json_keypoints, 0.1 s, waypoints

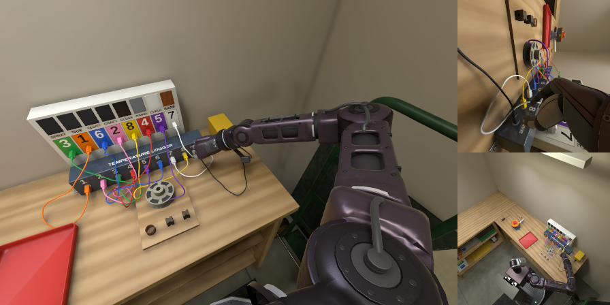R 536 -247 80, 72 -8 -69, 11 99 0, 12, tips 13 22 105, 13 57 105, 6 36 62, -9 34 56, -18 32 50. Base. Head -37 46. Camera 115 -52 551, 56 -42 -72, -60 -80 0
{"arm": {"points": [450.0, -238.2, 163.4, 534.4, -263.5, 80.3, 537.8, -231.4, 80.3], "thumb": [12.5, 21.7, 104.7], "index": [12.9, 57.0, 105.2], "middle": [5.6, 36.1, 62.4], "ring": [-8.6, 33.8, 55.6], "little": [-18.1, 32.4, 49.7]}, "base": [0.0, 0.0, 0.000], "head": [-0.644, 0.803]}

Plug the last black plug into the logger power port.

{"arm": {"points": [439.2, -236.2, 193.0, 523.4, -260.7, 109.5, 526.6, -228.2, 109.5], "thumb": [12.1, 20.9, 104.0], "index": [13.0, 57.1, 105.7], "middle": [5.5, 36.5, 61.6], "ring": [-8.7, 34.2, 54.8], "little": [-17.5, 32.6, 49.1]}, "base": [0.1, -0.6, 0.000]}
